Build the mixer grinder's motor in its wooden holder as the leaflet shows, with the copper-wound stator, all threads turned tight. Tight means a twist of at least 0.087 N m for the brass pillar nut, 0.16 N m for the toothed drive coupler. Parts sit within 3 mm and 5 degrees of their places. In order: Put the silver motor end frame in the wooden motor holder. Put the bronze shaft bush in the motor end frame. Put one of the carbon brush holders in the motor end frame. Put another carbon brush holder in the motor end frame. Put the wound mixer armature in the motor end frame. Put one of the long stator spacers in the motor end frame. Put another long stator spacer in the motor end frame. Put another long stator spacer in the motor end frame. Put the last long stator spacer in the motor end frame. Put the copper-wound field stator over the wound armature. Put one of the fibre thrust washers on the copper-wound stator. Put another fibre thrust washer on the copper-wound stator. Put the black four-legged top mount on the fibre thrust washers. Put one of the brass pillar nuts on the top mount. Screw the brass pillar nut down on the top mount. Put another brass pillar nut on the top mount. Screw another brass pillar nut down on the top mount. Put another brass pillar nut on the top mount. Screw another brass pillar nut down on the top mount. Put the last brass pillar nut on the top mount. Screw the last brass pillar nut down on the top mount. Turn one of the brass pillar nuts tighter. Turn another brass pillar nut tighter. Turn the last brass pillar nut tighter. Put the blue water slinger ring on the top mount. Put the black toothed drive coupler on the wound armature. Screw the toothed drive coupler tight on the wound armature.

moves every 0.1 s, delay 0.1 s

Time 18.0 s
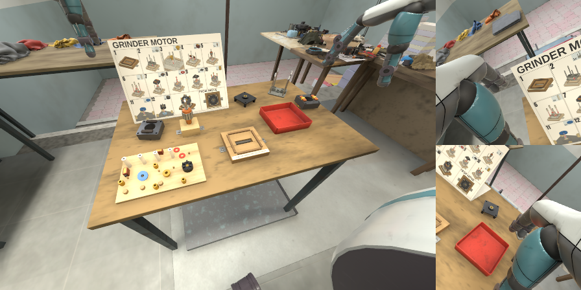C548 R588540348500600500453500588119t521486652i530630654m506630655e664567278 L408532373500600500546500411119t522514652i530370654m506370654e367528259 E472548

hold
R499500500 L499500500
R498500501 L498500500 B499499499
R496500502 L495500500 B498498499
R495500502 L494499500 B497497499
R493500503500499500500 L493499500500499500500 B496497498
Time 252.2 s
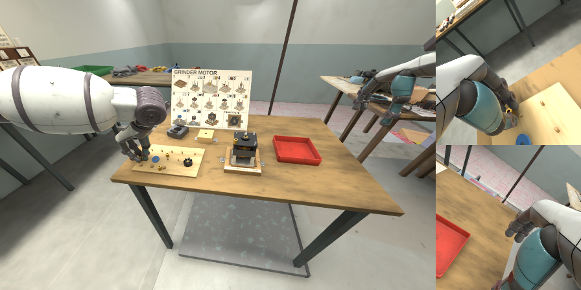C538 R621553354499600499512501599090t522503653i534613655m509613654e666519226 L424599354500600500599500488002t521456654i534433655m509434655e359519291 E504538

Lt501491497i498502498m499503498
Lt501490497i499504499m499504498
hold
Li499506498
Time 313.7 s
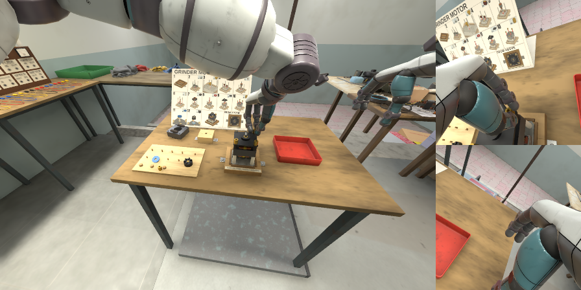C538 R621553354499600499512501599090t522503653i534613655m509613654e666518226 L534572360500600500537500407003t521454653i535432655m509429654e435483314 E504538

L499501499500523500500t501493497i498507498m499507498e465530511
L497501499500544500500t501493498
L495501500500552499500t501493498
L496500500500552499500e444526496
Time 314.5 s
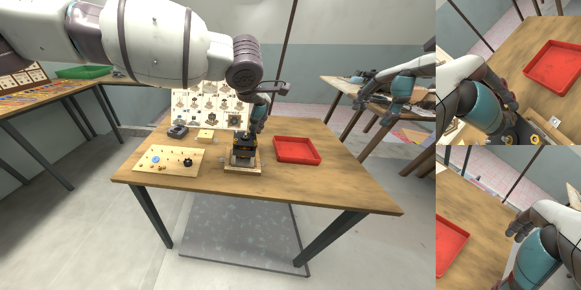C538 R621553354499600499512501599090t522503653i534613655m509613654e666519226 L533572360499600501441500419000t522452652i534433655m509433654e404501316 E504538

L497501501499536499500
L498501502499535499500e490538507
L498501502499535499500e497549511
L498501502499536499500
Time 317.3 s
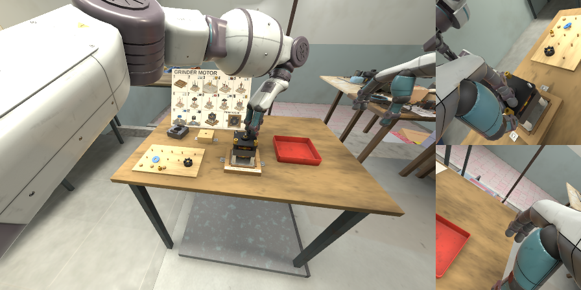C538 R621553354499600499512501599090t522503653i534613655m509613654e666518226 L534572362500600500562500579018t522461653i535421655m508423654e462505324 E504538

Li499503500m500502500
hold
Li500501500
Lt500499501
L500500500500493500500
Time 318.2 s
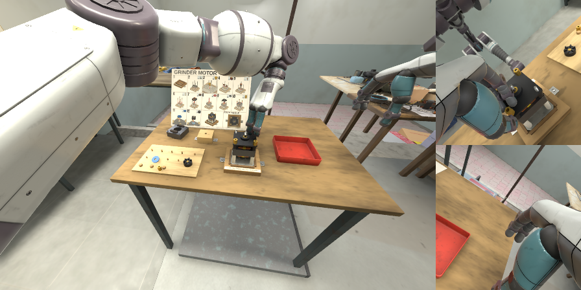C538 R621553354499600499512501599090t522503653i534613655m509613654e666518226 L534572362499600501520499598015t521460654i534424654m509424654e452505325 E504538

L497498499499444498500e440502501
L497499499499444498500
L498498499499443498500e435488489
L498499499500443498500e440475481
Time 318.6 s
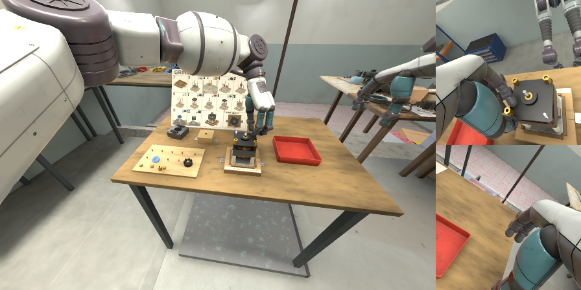C538 R621554355499600499512501599090t522503653i534613655m509613654e666519226 L533573362498600501442498582015t521460654i534424654m509424654e429503323 E504538

L499498498500443498500e449464475
L499498497500444497500e462454470
L499498497501451497500
L500499498501458498500e499444467
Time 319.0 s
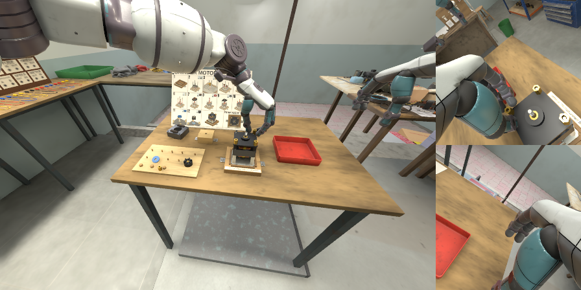C538 R621553355499600499512501599090t522503653i534613655m509613654e666519226 L533573361498600500401498514015t521460654i534424654m509424654e415485312 E504538

L501500499501463498500
L500499499501471499500e516457473
L499499499501478499500e505479485
L499500499500480500500e497493494
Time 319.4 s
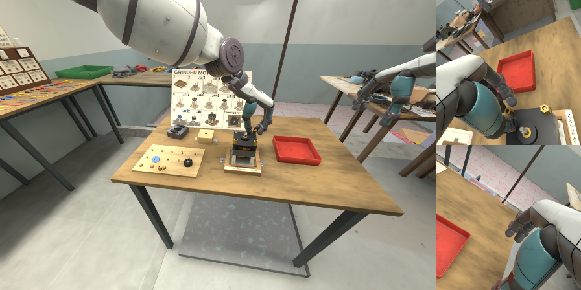C538 R621553355499600499512501599090t522503653i534613655m509613654e666518227 L532572361499600500406499466015t521460654i534424654m509424654e419468302 E504538

L499500500500481500500e497497497
L500500500501482500500e497499498
L501500499501481500500e498499499
L501500499501479500500e502498499
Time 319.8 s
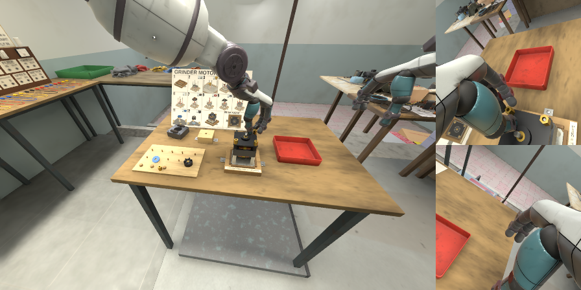C538 R621553354499600499512501599090t522503653i534613655m509613654e666518226 L532572361500600500419500441015t521459654i534424654m509424654e418468301 E504538

L501500499500476500500e506497499
L501500500500475500500e509497500
L501500500500474501500e513496500
L501500500500469501500e515501505
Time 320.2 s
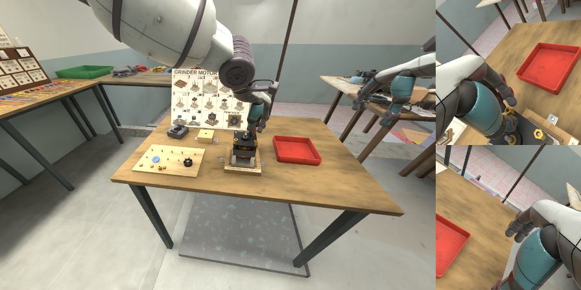C538 R621553355499600499512501599090t522503653i534613655m509613654e666519226 L533572361501600500444500417015t521459654i534424654m509424654e421467301 E504538

L502500499500461501500e516513514
L502500500501454501500t500497499i500501500m500501500e522521521
L501502501500450501500t500494499i500504500m500504500e530529526
L502501500500451501500t500495500e533536529
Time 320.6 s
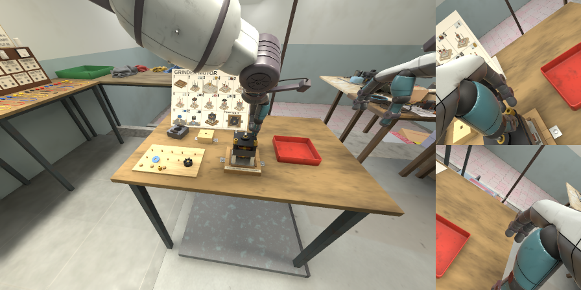C538 R621553354500600499512501599090t522503653i534613655m509613654e666518226 L533572361501600500499500400013t521458653i534424654m509424654e429475309 E504538

L502501498500468502500t500499500i500505500m500504500e522532523
L501501498500487502500t501502500i500505500m500504500e510520513
Li500505500m500499500
Li500505500
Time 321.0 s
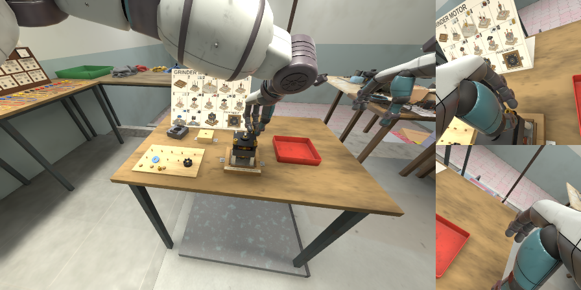C538 R621554355499600499512501599090t522503653i534613655m509613654e666518226 L534572361501600501537500407007t521457653i534430655m509429654e433484315 E504538

L500501499t500499500m500499500
L500501499499504501500t500496499i499501499m500502500e495505502
L499502499499524501500t501492498i499502498m500505499e469523507
L498501499500544500500t501491497i499503498m500505498
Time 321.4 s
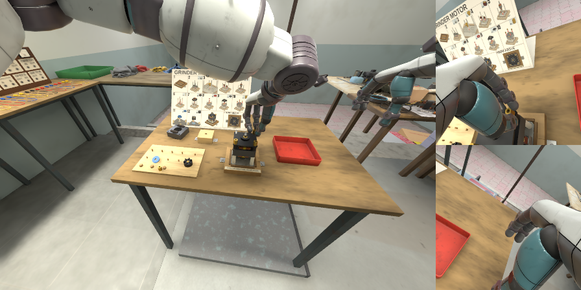C538 R621554355499600499512501599090t522503653i534613655m509613654e666519226 L534572360500600500531500405005t522456653i534432655m509428654e429488317 E504538

L496500500500552499500e439526499
L496499500500551499500i499503499m500503499e444522495
L497499500500547499500i499504499e453523495
L498500501500542498500
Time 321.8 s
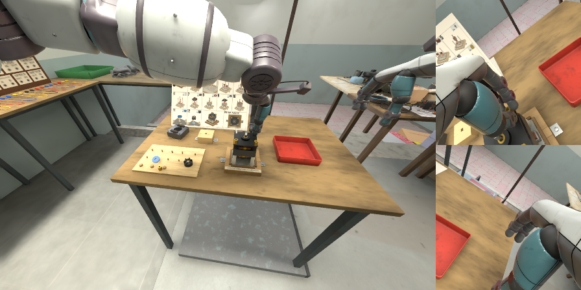C538 R621553355499600499512501599090t522503653i534613655m509613654e666519226 L533572360498600500461500408000t523452651i534431654m509431653e408498316 E504538

L497500501500538498500t499497499
L498500501500536498500e479526501
L498500501499534499500i498505498
L498500502499533499500e494521504
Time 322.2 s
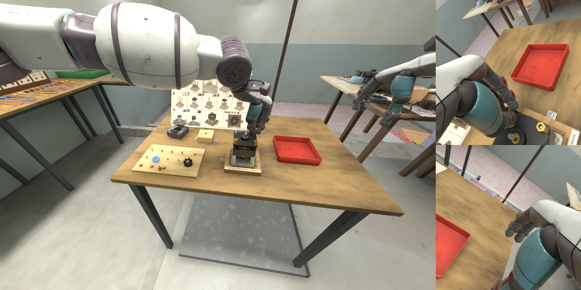C538 R621553355499600499512501599090t522503653i534613655m509613654e666518226 L533572360499600501418500442000t522452651i534432654m509431654e399508316 E504538

L499500502499533499500
L499500502499535499500e504532510
L499500502499536500500t501496499
L499500502500538500500
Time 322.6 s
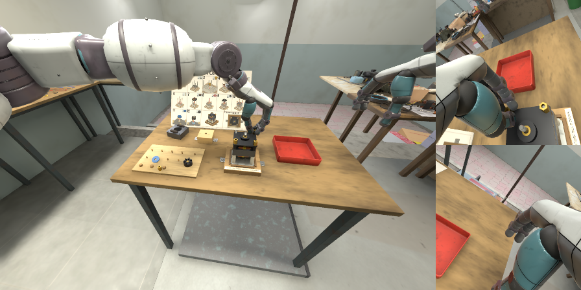C538 R621553355499600499512501599090t522503653i534613655m509613654e666518226 L532573361500600501401500488000t521452651i533432654m509431654e401520320 E504538

L500500502500541500500e528529515
L500500502499545500500
L501500502499550501500e549519516
L501500502499554501500t500497499e561511516
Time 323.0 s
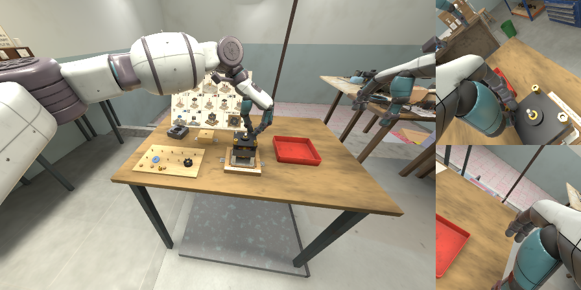C538 R621553355500600499512501599090t522503653i534613655m509613654e666519226 L532572362501600501412501548000t522451651i533432654m509430654e415531326 E504538

L502500502500557502500m500503499e567503512
L502500502500558502500
L502500501500553502500e562496504
L502500500500545502500e549488500
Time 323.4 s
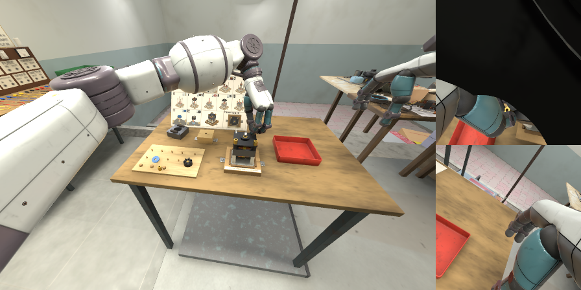C538 R621553355500600499512501599090t522503653i534613655m509613654e666519226 L533572362502600500476501597000t521452651i533432654m509431654e441533330 E504538

L503500500501540502500t501496499e539466495
L503500500502540502500e537443490
Re500503500 L502499499502542502500e538433485
L502499500501540501500t500497499i500503499m500501499e535441482
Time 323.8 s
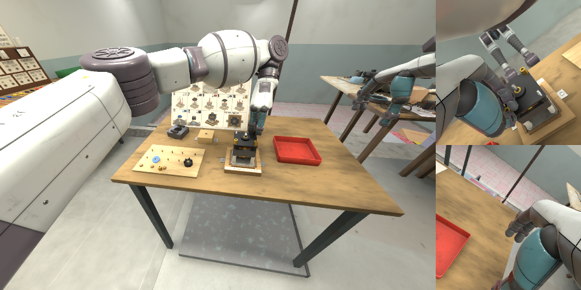C538 R621554355500600499512501599090t522503653i534613655m509613654e666519226 L534573362501600500535500594000t522452652i533432654m509431654e457514327 E504538

L501500500500526501500t500499500i500501500m500501500
L501499500501510501500t499500500i500499500m500499500
Lt500501500m500499500
Li499499500m500498500
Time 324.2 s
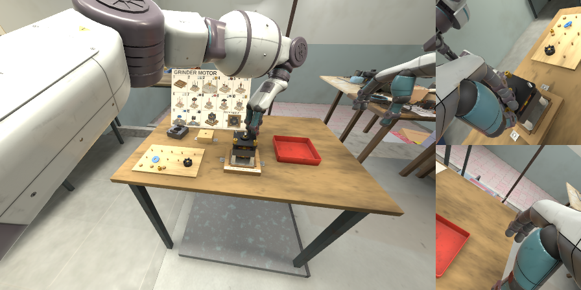C538 R621553354499600499512501599090t522503653i534613655m509613654e666519226 L534572362501600500562500578002t522453652i534431654m508431654e462506324 E504538

Lt500501500i500499500m500498500
Lt500503500i500497500m500496500
Li500497500m500496500
hold
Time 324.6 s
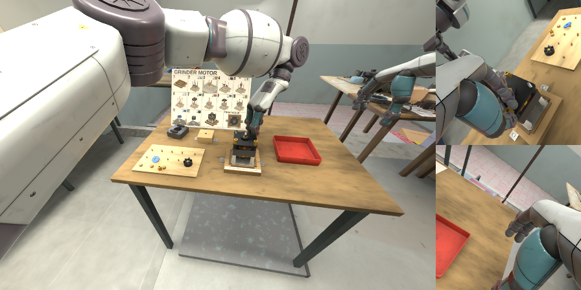C538 R621553354499600499512501599090t522503653i534613655m509613654e666519226 L534572362500600500562500579006t522455652i533429654m508428653e462505324 E504538

Lt500499500i500499500
Lm500501500
Lt500501500i500498500m500499500
Lt500503501i500497500m500499501
hold
Lm500499501
